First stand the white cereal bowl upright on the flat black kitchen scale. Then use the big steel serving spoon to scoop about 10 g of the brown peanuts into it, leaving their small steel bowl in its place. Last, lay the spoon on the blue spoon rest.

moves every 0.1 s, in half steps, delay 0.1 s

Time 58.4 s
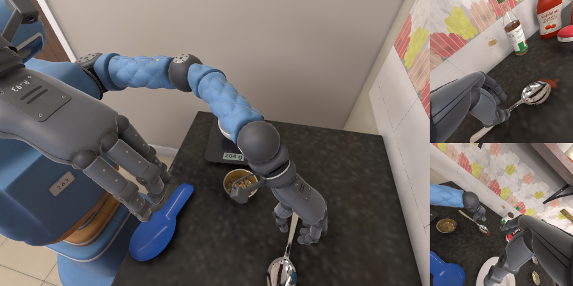C548 R471556290499600500594500465096t517487622i529606624m506607625r482607621e399538245 L538623296496599491412500547022t517472623i525434624m506434624r486433621e482578383

L499530506
L497532505e502516498
L497528505e500512498
L497516505
L497506505
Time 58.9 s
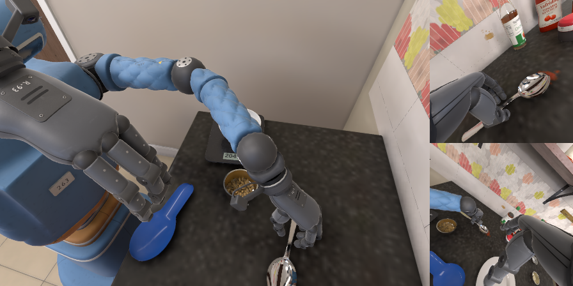C548 R471556290499600500594500465096t517487622i529606624m506607625r482607621e399538245 L538631297496599491412500547022t517472623i525434624m506434624r486433621e483581384

hold
hold
L496498503
Lt500497500i500503500m500504500r500504500
Lt500496500r500505500
Li500503500m500504500r500505500
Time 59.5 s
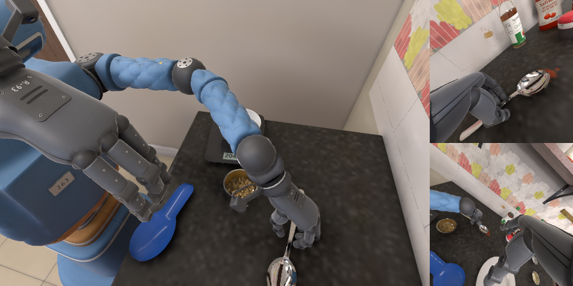C548 R471556290499600500594500465096t517487622i529606624m506607625r482607621e399538245 L538632298496599491412500547019t517471623i525436624m506436624r486435621e483582385

Lt500497500i500504500m500504500r500505500
Lt500497500m500504500r500505500
Lt500497500i500504500m500505500r500505500
Lt500497500i500504500m500505500r500505500
Lt500501500i500504500m500505500r500501500
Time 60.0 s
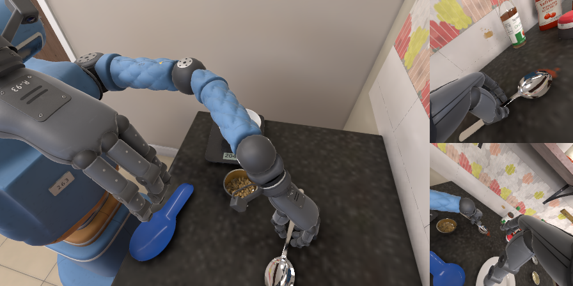C548 R471556290499600500594500465096t517487622i529606624m506607625r482607621e399538245 L538632298496599491412500547009t517467623i525441624m506442624r487443621e483582385

Li500504500m500501500
Li500504500m500499500
Li500504500
Lt500498500i500501500m500501500r500501500
Lt501491498i500503498m500504499
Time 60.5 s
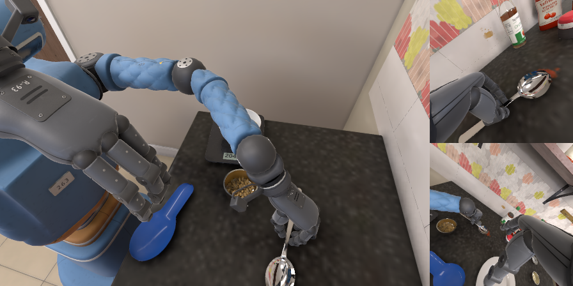C548 R471556290499600500594500465096t517487622i529606624m506607625r482607621e399538245 L538632298496599491412500547008t516469623i524445625m506443625r487443621e483582385

Lt502486496i500506497m500505498r500502499
Lt502484495i499508497m500505498r500503499
hold
Lm500502499
Li499506498m500502500
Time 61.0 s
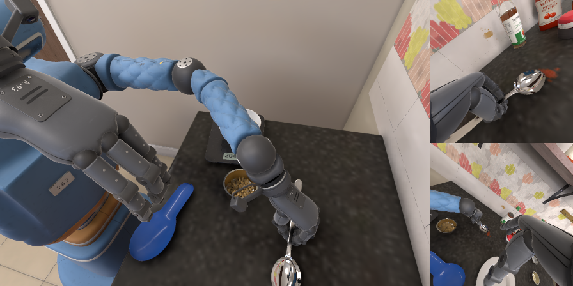C548 R471556290499600500594500465096t517487622i529606624m506607625r482607621e399538245 L538632298496599491412500547000t517459621i524448624m506449623r487447620e483582385

Lt501492497
Li499507497
Lt501491497m500502499
L499494510
L499490520500496500500
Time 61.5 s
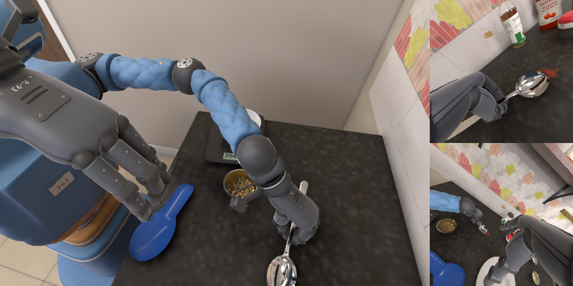C548 R471556290499600500594500465096t517487622i529606624m506607625r482607621e399538245 L538632298495599491412500547000t517459621i524448623m506450623r487447620e483582385

L499490538500492500500
L500494557500492500500
L503496566500490500500
L503496566500488500500
L501496566500488502500e507492551
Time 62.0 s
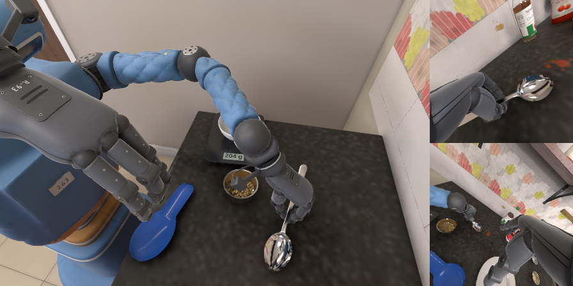C548 R471556290499600500594500465096t517487622i529606624m506607625r482607621e399538245 L539631311496600491408500539000t517458621i524448624m506450623r487447620e486580396

L501496566500488502500e504490554
L501496566500490500500e503496552
L502498566500490500500e501498550
L503496566500488500500
L501496566500488500500
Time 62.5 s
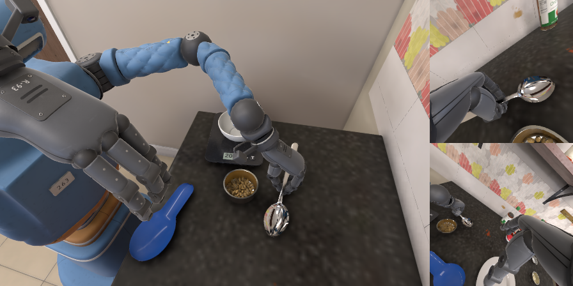C548 R471556290499600500594500465096t517487622i529606624m506607625r482607621e399538245 L540631329497599490404500529000t517458621i524448624m506450623r487447620e487577413

L501498564500488500500
L503498562500490500500
L501500548500492502500
L501502532500494500500
L498502514
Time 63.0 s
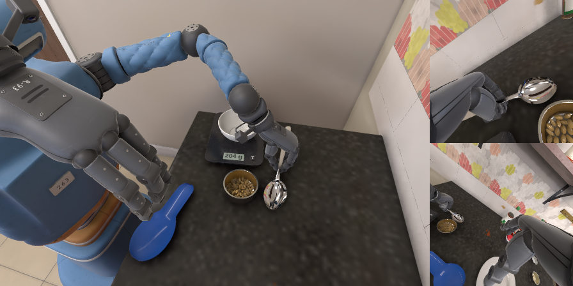C548 R471556290499600500594500465096t517487622i529606624m506607625r482607621e399538245 L541632345498599489402500519000t517458621i524448624m506450623r487447620e486577427

hold
L498498500502500502500
hold
L498496500500500500500
Lt501493497i500506498
Lt501497499i500503499m500501500
